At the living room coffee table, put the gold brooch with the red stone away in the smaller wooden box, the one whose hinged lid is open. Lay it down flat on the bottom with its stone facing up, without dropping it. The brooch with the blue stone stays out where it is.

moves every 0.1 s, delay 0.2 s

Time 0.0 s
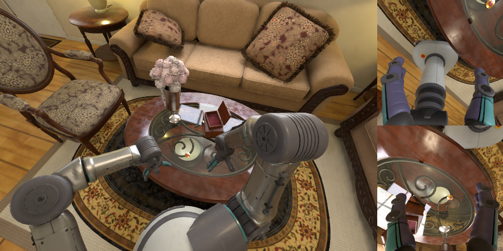C554 R526645314500600500411500454083t500450596i508549597m492549597e537556288 L468638303500600500589500545083t500550596i508451597m492451597e425584270

R500502500 L500501500
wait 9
R500504500 L500504499
R500510500e503506494 L500510499e500506498
R500518499e503515493 L500518500e500514498
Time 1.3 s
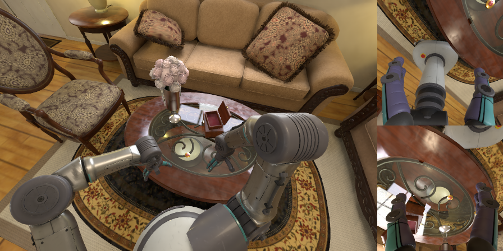C554 R526645314500600500411500454083t500450596i508549597m492549597e537556288 L468639303500600500589500545083t500550596i508451597m492451597e425584270

R500524499e502520495 L500524500e500520499
R500527500e500520499 L500527500e500520500
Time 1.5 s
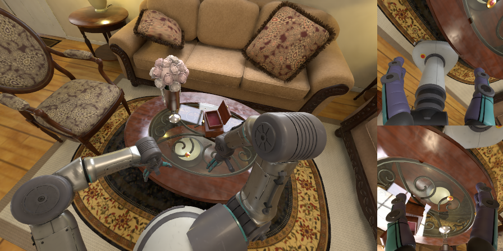C554 R526647314500600500411500454083t500450596i508549597m492549597e537556289 L468640303500600500589500545083t500550596i508451597m492451597e425584270

R500525500e501519497 L500524500e500518499
R500522500e503518494 L500521500e500517498
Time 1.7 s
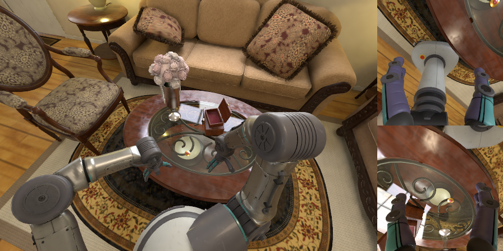C554 R530646307500600500411500455083t500450596i508549597m492549597e541555282 L472639296500600500589500545083t500550596i508451597m492451597e429583263

R500521500e503518493 L500521500e500517498
R500522500e503518493 L500521500e500518498
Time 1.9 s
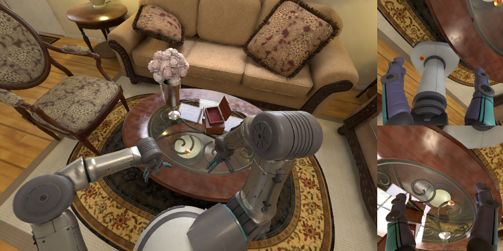C555 R534649311500600500411500454083t500450596i508549597m492549597e544558287 L475642300500600500589500545083t500550596i508451597m492451597e433586267

R500520500e505518491 L500519500e500517497
R500513500e506514488 L500513500e500513497
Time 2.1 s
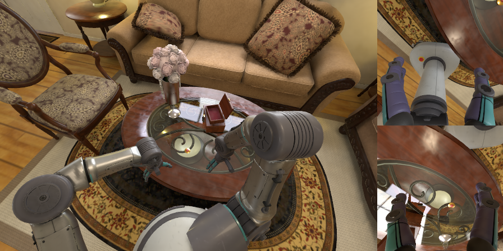C554 R530653310500600500411500454083t500450596i508549597m492549597e540562286 L471646299500600500589500545083t500550596i508451597m492451597e428589267

hold
hold
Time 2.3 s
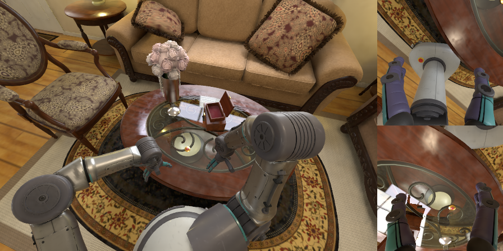C554 R532649313500600500410500456083t500450596i508549597m492549597e542559288 L473643303500600500590500544083t500550596i508451597m492451597e430586271

hold
hold
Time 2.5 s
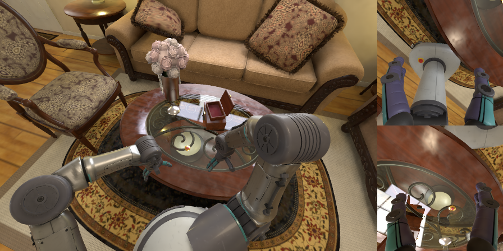C553 R531649315500600500411500454083t500450596i508549597m492549597e542561289 L472643304500600500589500545083t500550596i508451597m492451597e429589271

hold
R494507506500503500500t500503500i500497500m500497500
R488512514500507500500t500506500i500494500m500494500
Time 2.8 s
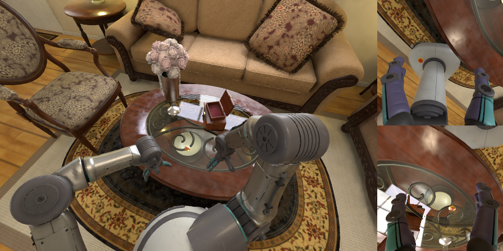C553 R531650315500600500411500454083t500450596i508549597m492549597e542561289 L472643304500600500589500545083t500550596i508451597m492451597e429589271

R481516523500511500500t500509498i500491498m500491498
R477519529500514500500t500510494i500490494m500490494
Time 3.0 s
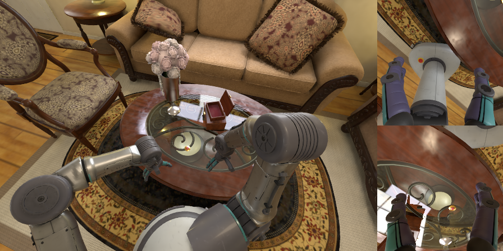C553 R530651316500600500410500456083t500451596i508548597m492548597e541562290 L472644304500600500589500545083t500550596i508451597m492451597e429589271

R475523532500515500500t500510492i500490491m500490491
R474525532501515500500t500509491i500489490m500489490
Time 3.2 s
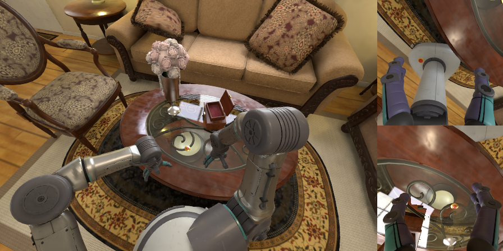C553 R526654320500600500407500463075t500456596i508543597m492543597e537564296 L472644304500600500589500545083t500550596i508451597m492451597e429589271

R474526531501515500500t500509492i500491492m500491492
R475526530500516501500t500503496i500496496m500496496
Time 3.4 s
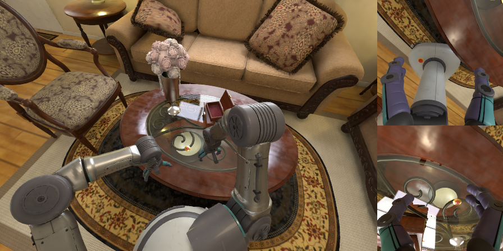C553 R521658327500600499403500474061t500463592i508535593m492535593e531569302 L472644304500600500589500545083t500550596i508451597m492451597e429589271

R476528530500516501500t500502497i500498498m500498498
R477530529501515500500t500503499
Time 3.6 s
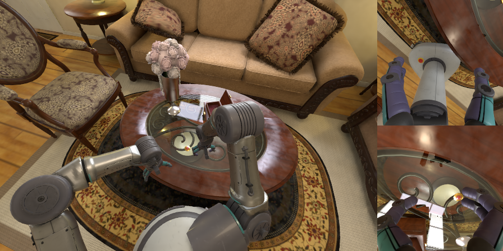C553 R515664334501600500401501485049t500469587i508529587m492529587e526575308 L472644304500600500589500545083t500550596i508451597m492451597e429589271

R478532528501515500500
R479533526500515500500
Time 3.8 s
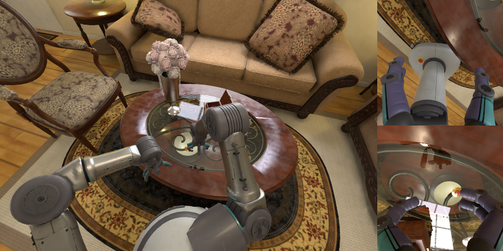C553 R510669340500600500400500497046t500470585i508527585m492527585e522582313 L472644304500600500589500545083t500550596i508451597m492451597e429589271

R482534523500515500500
R485533519501514500500
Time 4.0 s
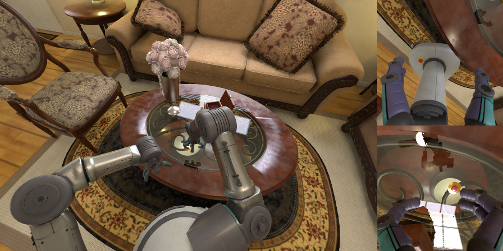C553 R505676346500600500400500508043t500472584i508527585m492527585e517590316 L472644304500600500589500545083t500550596i508451597m492451597e429589271

R490527514501510500500
R494520509501507501500
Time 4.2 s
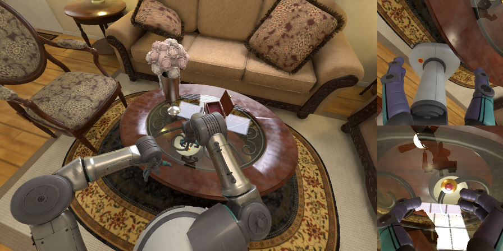C553 R501683351501600499402501520042t500473584i508527585m492527585e514599319 L472644304500600500589500545083t500550596i508451597m492451597e429589271

R497511504
hold
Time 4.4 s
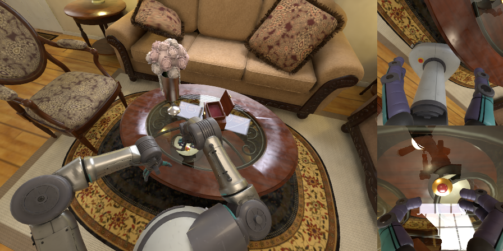C553 R498689354501600500404501528042t500473584i508527585m492527585e512607320 L472644304500600500589500545083t500550596i508451597m492451597e429589271

R500501500500500500500
hold
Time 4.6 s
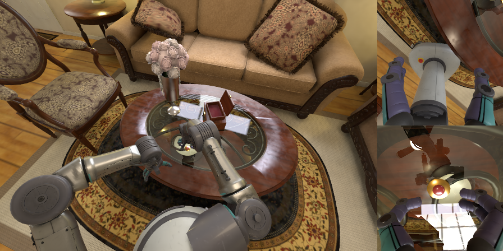C553 R498692355500600500405500531042t500473584i508527585m492527585e512610320 L472644304500600500589500545083t500550596i508451597m492451597e429589271

R500502501
R500504501
R500506501
